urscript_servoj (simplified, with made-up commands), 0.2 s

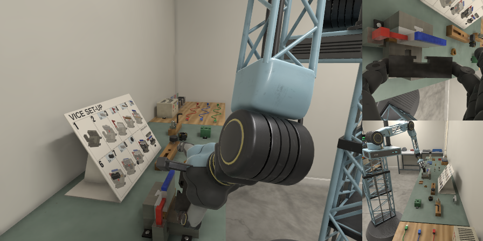R joints -98 71 7 87 124 -66 5, 114 634 123, 73 -20 -65, 46 -56 69, 94, tips 0 -63 176, 30 95 176, 0 54 178, -30 99 175. Torso joints 826. Base. Camera -218 911 401, 76 -59 -26, -61 -79 0
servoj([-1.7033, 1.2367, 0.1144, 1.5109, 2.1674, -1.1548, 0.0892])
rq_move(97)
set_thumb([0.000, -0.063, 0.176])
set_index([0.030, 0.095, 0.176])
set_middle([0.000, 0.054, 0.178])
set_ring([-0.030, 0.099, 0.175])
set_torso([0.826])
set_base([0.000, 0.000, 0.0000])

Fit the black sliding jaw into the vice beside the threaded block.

servoj([-1.7063, 1.2516, 0.1113, 1.5033, 2.1620, -1.1445, 0.0975])
rq_move(122)
set_thumb([0.000, -0.025, 0.171])
set_index([0.030, 0.094, 0.177])
set_middle([0.000, 0.005, 0.166])
set_ring([-0.030, 0.100, 0.175])
